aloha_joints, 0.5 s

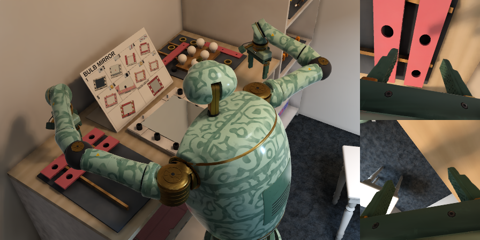R joints 109 115 -77 115 -131 130 -116, 298 -563 910, 0 1 -100, 93 -36 -1, 90. L joints 113 24 -88 57 132 -118 -15, 676 203 900, 0 -1 -100, 100 2 0, 72. Torso joints 170. Base. Camera -413 806 2029, 48 -55 -68, -78 -62 -5
[1.965, 0.411, -1.531, 0.992, 2.310, -2.064, -0.270, 0.65, 1.898, 2.010, -1.346, 2.000, -2.285, 2.269, -2.026, 0.82, 0.170, 0.000, 0.000, 0.000]

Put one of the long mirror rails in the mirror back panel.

[1.963, 0.396, -1.522, 0.933, 2.294, -2.071, -0.312, 0.65, 1.895, 2.013, -1.342, 1.993, -2.284, 2.270, -2.030, 0.82, 0.170, 0.000, 0.000, 0.000]
